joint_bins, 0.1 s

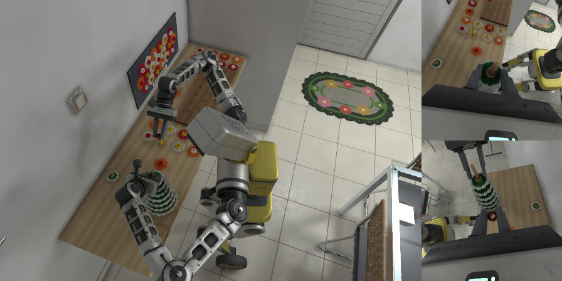R joints 127 57 -96 119 -49 59 -17, 362 -75 356, 15 69 -71, 98 -20 0, 21. L joints 118 55 -100 111 144 -67 127, 361 88 306, -16 -69 -71, -97 22 0, 40. Torso joints 356. Base. Camera 130 576 1288, 1 -57 -82, -100 -7 3

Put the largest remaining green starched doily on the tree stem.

132 110 125 122 130 121 133 45 128 135 129 121 130 116 120 93 128 128 128 128
